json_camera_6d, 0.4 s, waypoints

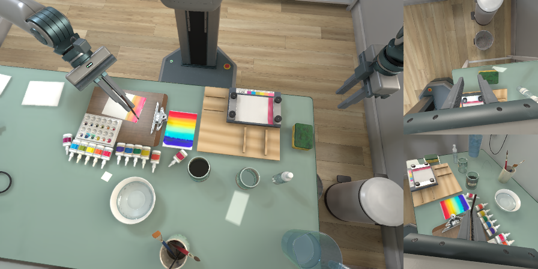R -226 -88 644, 51 64 57, -65 72 -24, 5. L 445 -114 658, 1 32 95, -8 95 -31, 40. Base. Camera 770, -1 -32 -95
{"right": {"position": [-0.226, -0.088, 0.644], "rotation": [0.565, 0.250, -0.786, -0.649, 0.723, -0.237], "gripper": 0.005}, "left": {"position": [0.445, -0.114, 0.658], "rotation": [0.996, 0.077, -0.034, -0.084, 0.946, -0.314], "gripper": 0.040}, "base": [0.000, 0.000, 0.000]}

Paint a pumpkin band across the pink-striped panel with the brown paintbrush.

{"right": {"position": [-0.081, -0.092, 0.643], "rotation": [0.643, 0.135, -0.754, -0.489, 0.830, -0.267], "gripper": 0.000}, "left": {"position": [0.445, -0.114, 0.658], "rotation": [0.996, 0.077, -0.033, -0.084, 0.946, -0.314], "gripper": 0.040}, "base": [0.000, 0.000, 0.000]}
